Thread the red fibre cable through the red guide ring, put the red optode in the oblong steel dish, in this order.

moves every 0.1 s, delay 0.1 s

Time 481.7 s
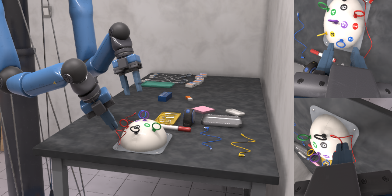C514 R476592521547582531414551495001e384559549 L488573556523590463411535529038e438563635

R504504503515514504500 L489520481493507499500
R504505503512512504500 L498519483495505499500
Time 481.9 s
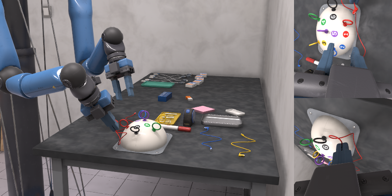C514 R477593522549579535413549512001e384559549 L482577552521588458413537532038e435564638

R505506503508509503500 L502517487498503499500
R506509504505505502500 L503514490
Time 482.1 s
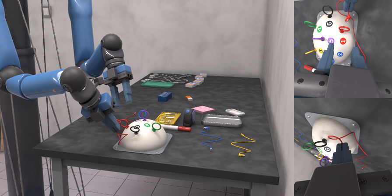C514 R477594523550578538414545522001e385558548 L481580549520586454414538534038e434564639

R506510505502502500500 L502511493
R504507503 L501506496
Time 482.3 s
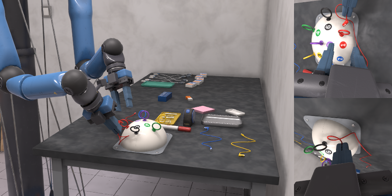C514 R479597524551577539414541530001e385558548 L482585545520586453415539535038e435564638

L500501499499500500500
hold
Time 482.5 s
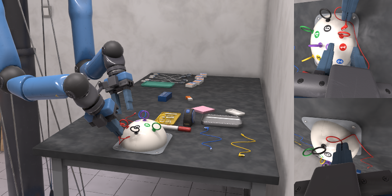C514 R480598524551576539415542531001e385558548 L482586544520586453415539535038e435564638

hold
hold
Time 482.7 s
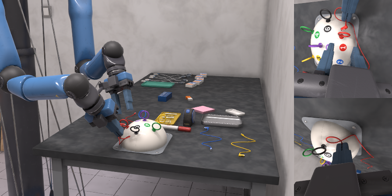C514 R480598524551576539415542531001e385558548 L482586544520586452415539535038e435564638

hold
hold
